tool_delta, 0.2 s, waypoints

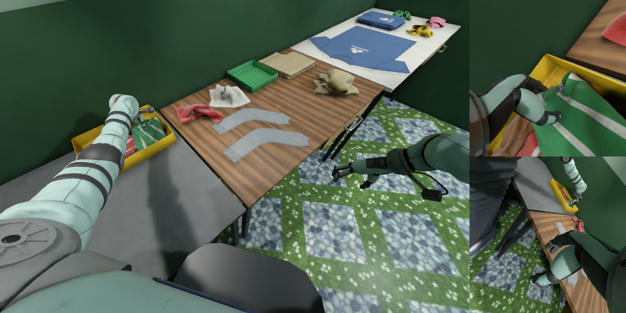R 326 460 232, 1 100 0, -92 1 39, 61, tips 13 3 105, 18 77 106, 4 77 105. L -449 563 599, 0 100 0, 53 0 -85, 32, tips 13 -17 104, 17 -62 105, 4 -61 105. Base. Head 14 49. Camera 1382, -2 81 58, 100 3 0

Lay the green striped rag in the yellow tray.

R500500500500500500501t500500500i500499500m500500500 L500500498500500500499t500500500i500500500m500500500 B500500500 E499500
